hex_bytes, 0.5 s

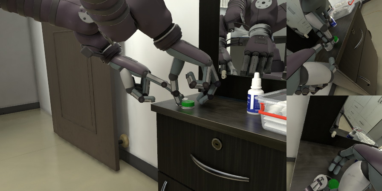R 109 149 621, 1 99 12, 99 -3 12, 37, tips 15 16 140, 24 68 141, 6 68 141, -9 32 70, -22 32 63. L -23 186 680, 7 100 -1, -99 7 14, 0, tips 35 -89 105, 36 -161 106, 5 -32 67, -9 -30 61, -22 -30 56. Camera 789, -1 21 98, 100 4 0

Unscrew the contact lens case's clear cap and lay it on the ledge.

79C79D7E5800800800B0E80C8047F5800800800800800800800800800800800800800800800800800800FFF8008008007F97F4800800800800800800800800800800
